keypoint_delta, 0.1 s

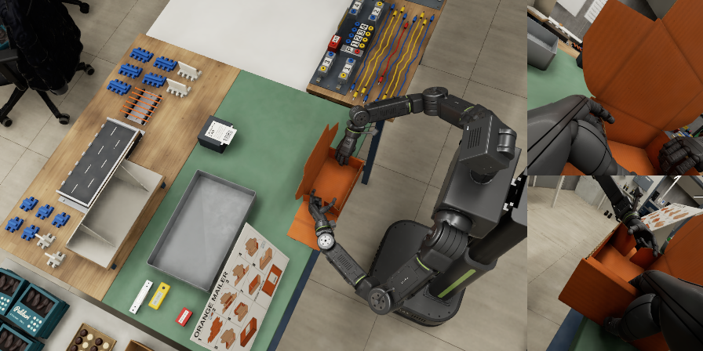R 200 1825 897, 3 99 -12, -55 -9 -83, 11, tips 13 35 104, 18 55 105, 3 63 104, -10 57 102, -24 62 92. L 91 1783 725, 46 16 87, 88 0 -47, 52, tips 16 5 103, 13 -81 105, 5 -37 63, -8 -34 56, -18 -32 51. Base. Camera 1853, -7 91 42, 100 8 0

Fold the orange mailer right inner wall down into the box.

R498511502498499486510501505t501510496i499499499m500500500r501500500l500499500 L499505500504498498496500502t496501499i496499499m500501499r500500500l500500501 B500500500
